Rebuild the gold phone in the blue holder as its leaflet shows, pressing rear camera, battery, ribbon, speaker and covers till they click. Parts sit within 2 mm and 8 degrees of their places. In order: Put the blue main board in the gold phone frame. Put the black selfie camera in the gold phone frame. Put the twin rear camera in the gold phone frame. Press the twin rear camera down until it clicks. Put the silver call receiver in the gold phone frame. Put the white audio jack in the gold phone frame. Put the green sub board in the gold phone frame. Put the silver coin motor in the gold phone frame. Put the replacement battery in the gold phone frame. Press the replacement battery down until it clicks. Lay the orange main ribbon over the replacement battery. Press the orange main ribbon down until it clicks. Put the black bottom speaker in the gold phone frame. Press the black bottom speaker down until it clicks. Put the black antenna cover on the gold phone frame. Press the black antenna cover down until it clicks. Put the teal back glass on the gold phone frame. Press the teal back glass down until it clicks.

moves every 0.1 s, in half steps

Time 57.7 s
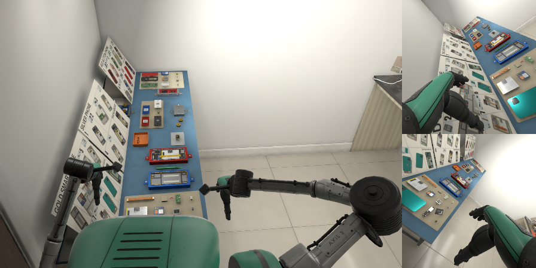C538 R524711433500600499483501598096t515488623i521606624m504606625r487607622l472604602e593630363 L416711446500600499518499402096t515512623i521394624m504394625r487393622l472396602e398711357

hold
R500492500 L500492500
R500478500e504490498 L500478500e510484500
R500468500e506478499 L500466500e515472497
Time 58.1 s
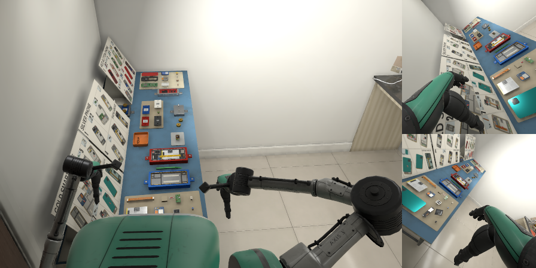C538 R523708433500600499483501598096t515488623i521606624m504606625r487607622l472604602e593630363 L416707446500600499518499402096t515512623i521394624m504394625r487393622l472396602e399710358

R501466498e502470501 L501466498e515468494
R501484498e500480503 L501484498e512482494
Re500496503 L500498500e508498499
hold
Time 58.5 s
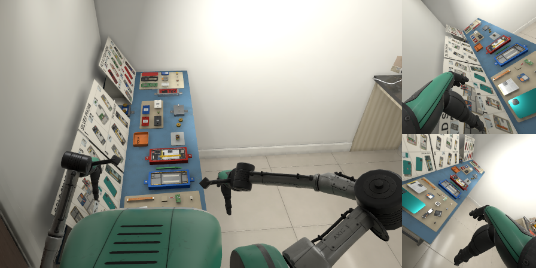C538 R524705432500600499483501598096t515488623i521606624m504606625r487607622l472604602e593625363 L417704445500600499518499402096t515512623i521394624m504394625r487393622l472396602e402705357

hold
hold
hold
B500499501
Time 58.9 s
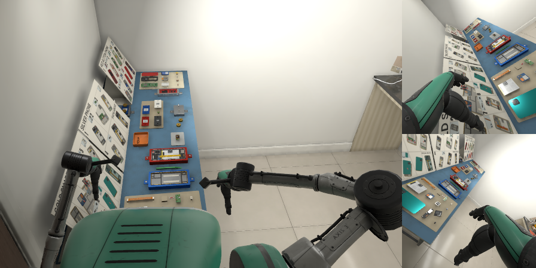C538 R524705433500600499483501598096t515488623i521606624m504606625r487607622l472604602e593626363 L416704446500600499518499402096t515512623i521394624m504394625r487393622l472396602e402706357

B500495503
B500489507
B501484511
B502478514
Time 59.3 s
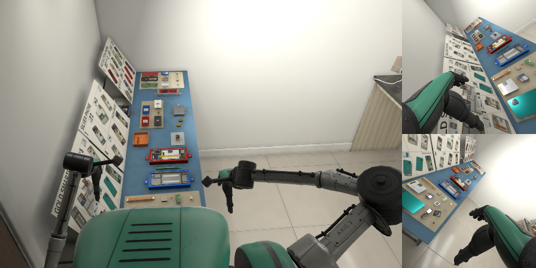C538 R525705435500600499480501598096t515488623i521606624m504606625r487607622l472604602e597626366 L418704445500600499520499402096t515512623i521394624m504394625r487393622l472396602e405706357

B502473517
B502468521
B502463524
B502459527
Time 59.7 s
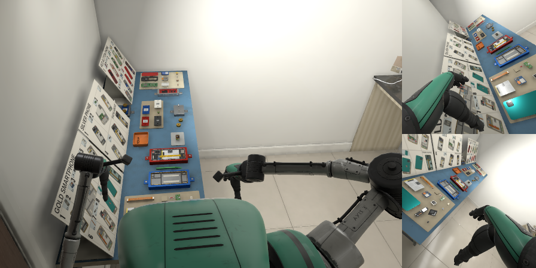C538 R532705441501600499474501596096t515488623i521606624m504606625r487607622l472604602e607626376 L424704444500600499527499404096t515512623i521394624m504394625r487393622l472396602e416706355

B503455530
B504451532
B504448533
B504446535
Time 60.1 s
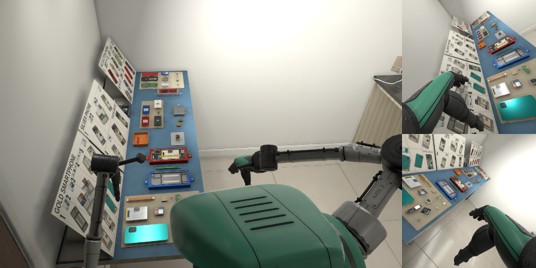C538 R539705450501600499466501594096t515488623i521606624m504606625r487607622l472604602e620626393 L432704444500600499535499406096t515512623i521394624m504394625r487393622l472396602e433706354

B504444537
B504442538
B504441539
B505440539
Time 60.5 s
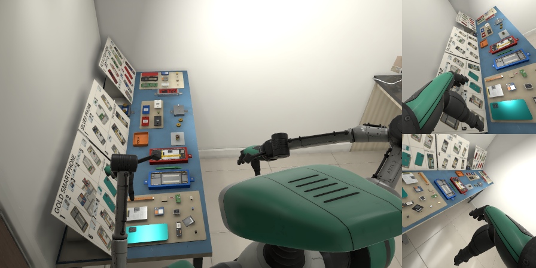C538 R549705464501600499454501589096t515488623i521606624m504606625r487607622l472604602e635626416 L443704444500600499547499412096t515512623i521394624m504394625r487393622l472396602e453706355

B505440539
B504441539
B504443538
B504444536
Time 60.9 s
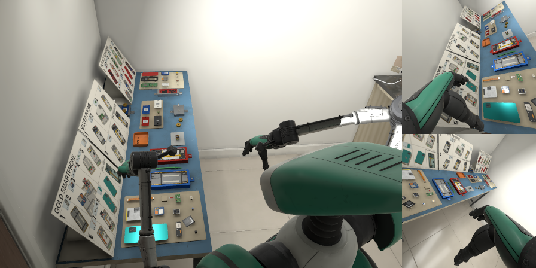C538 R556705478501600499444501583096t515488623i521606624m504606625r487607622l472604602e647626440 L453704446500600499557499418096t515512623i521394624m504394625r487393622l472396602e473706358

B504446535
B504449534
B503452532
B503455529
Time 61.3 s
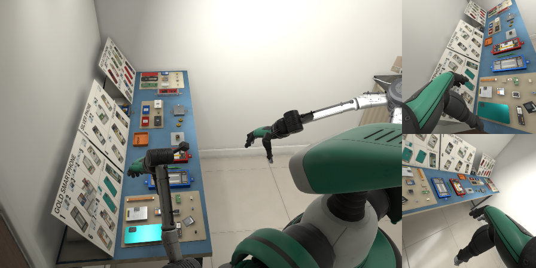C538 R560705489501600499437501577096t515488623i521606624m504606625r487607622l472604602e655626462 L460704448500600499564499423096t515512623i521394624m504394625r487393622l472396602e491706363

B503459526
B502464523
B501469520
B502474517
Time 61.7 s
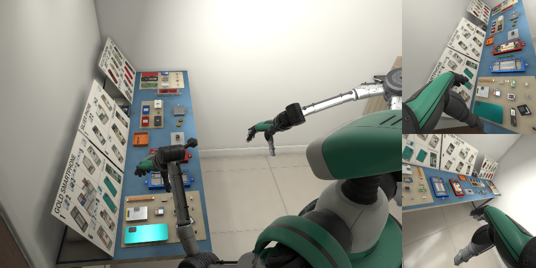C538 R563705499501600499431501572096t515488623i521606624m504606625r487607622l472604602e660626478 L467704450500600499570499428096t515512623i521394624m504394625r487393622l472396602e503706368

B502479514
B501484510
B500490507
hold
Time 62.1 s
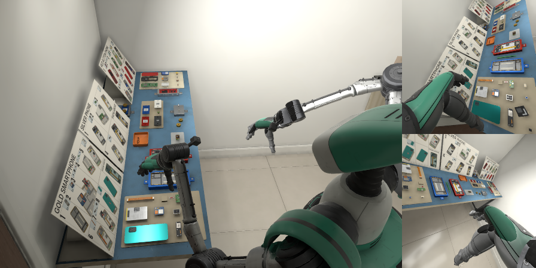C538 R564705503501600499429501570096t515488623i521606624m504606625r487607622l472604602e661626486 L469704451500600499572499430096t515512623i521394624m504394625r487393622l472396602e508706370

B502496503
B507490507
B512483513
B517476519
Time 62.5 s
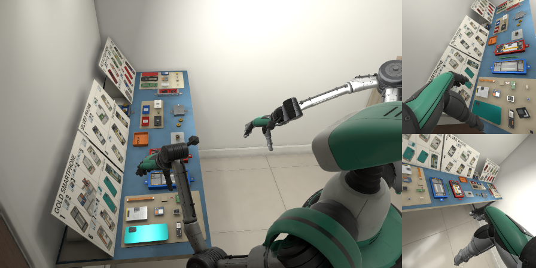C538 R561705506501600500427501568096t515488623i521606624m504606625r487607622l472604602e660626492 L468704452500600500574499432096t515512623i521394624m504394625r487393622l472396602e509706373

B522469524
B527463529
B531458533
B534454537
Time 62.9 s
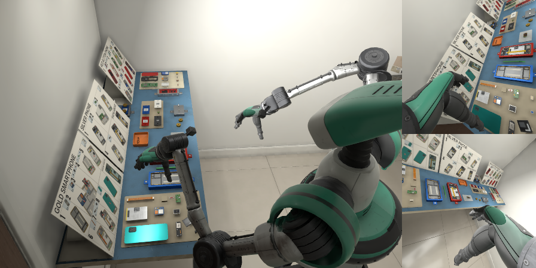C538 R553705524501600500421501561096t515488623i521606624m504606625r487607622l472604602e653626516 L465704462500600499580499439096t515512623i521394624m504394625r487393622l472396602e513706385

B537450540
B539447542
B541445543
B542444544
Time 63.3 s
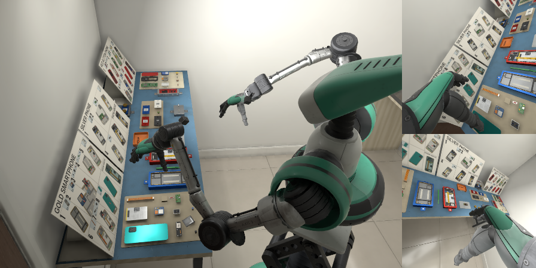C538 R540705543501600500415501552096t515488623i521606624m504606625r487607622l472604602e639626550 L460704471500600499586499449096t515512623i521394624m504394625r487393622l472396602e516706402

B542444545
B540446544
B539448542
B537450539
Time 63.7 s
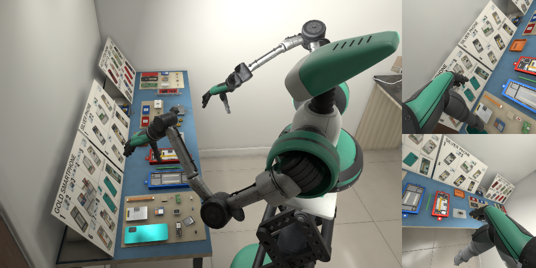C538 R523705564501600499408501540096t515488623i521606624m504606625r487607622l472604602e619626583 L452704482501600499592499460096t515512623i521394624m504394625r487393622l472396602e518706421

B533454536
B529459532
B526465528
B521471523
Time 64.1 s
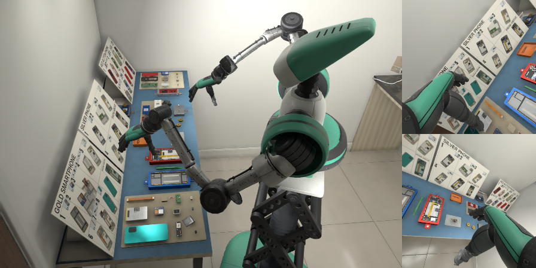C538 R506705580501600499405501530096t515488623i521606624m504606625r487607622l472604602e602626607 L445704491501600499596499471096t515512623i521394624m504394625r487393622l472396602e517706435

B516477518
B511484512
B506492506
hold
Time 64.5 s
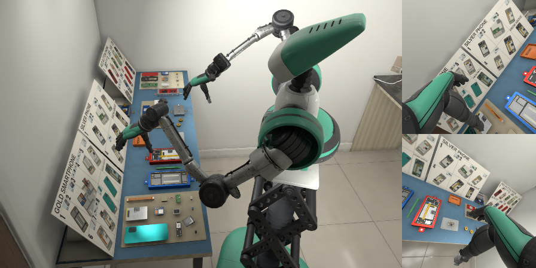C538 R501706584501600499404501527096t515488623i521606624m504606625r487607622l472604602e595626615 L443704493501600499596499474096t515512623i521394624m504394625r487393622l472396602e517706440

hold
hold
hold
hold
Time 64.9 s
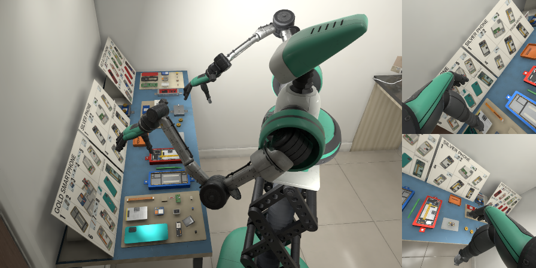C538 R502705582501600500404501527096t515488623i521606624m504606625r487607622l472604602e595626615 L443704492501600500596499474096t515512623i521394624m504394625r487393622l472396602e517706440

hold
hold
hold
hold
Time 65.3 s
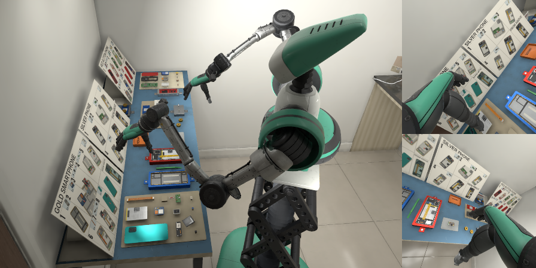C538 R501705583501600500404501527096t515488623i521606624m504606625r487607622l472604602e595626616 L443704492501600499596499474096t515512623i521394624m504394625r487393622l472396602e517706440

hold
Lm500502500
Li498500500m500519499r500511501l500502501
Li496500500m500544485r500542494l502524507
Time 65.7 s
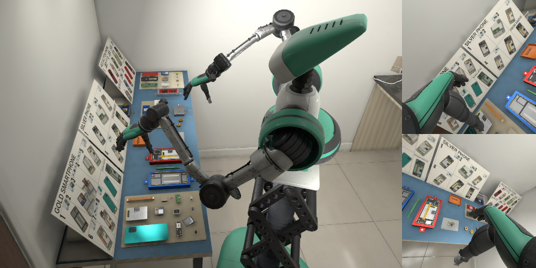C538 R501705583501600500404501527096t515488623i521606624m504606625r487607622l472604602e595626615 L443704492501600499596499474096t515512623i520394624m504406625r487400622l472398603e517706440

Li495500500m502555462r502563467l506554496
Lm502541456r503551448l507561468
Li498500500m502518469l505539455
Ll501511465
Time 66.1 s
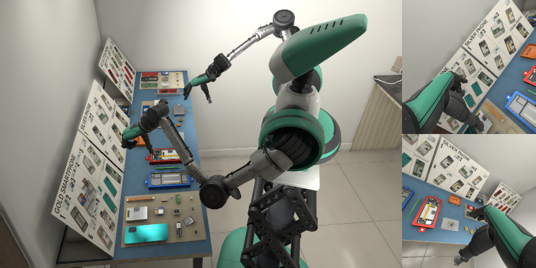C538 R502705583501600500404501527096t515488623i521606624m504606625r487607622l472604602e595626615 L443704492501600499596499474071t515512623i516395624m506456580r490460572l479462570e517706440

Lm500501494l500499484
Lm500500495r500499495l500499494
Rt507504501i500503499m500501500 Ll501500497
Rt537527501i501509496m500509499r500504499
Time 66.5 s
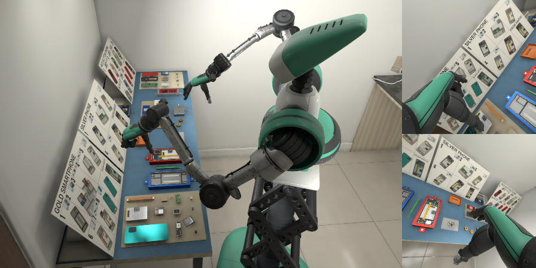C538 R501705583501600500404501527096t519490624i521607624m504607625r487607622l472604602e595626615 L443704492501600499596499474072t515512623i516395624m506456574r490459567l479461560e517706440

Rt558557487i503525486m500522495r499513495l497504497 Lr500500499
Rt550582467i505530479m500539482r496528485l494509493
Rt510588453i505530475m500535479r496531480l490516486
Rt486561464i503516485r496521484l491516485
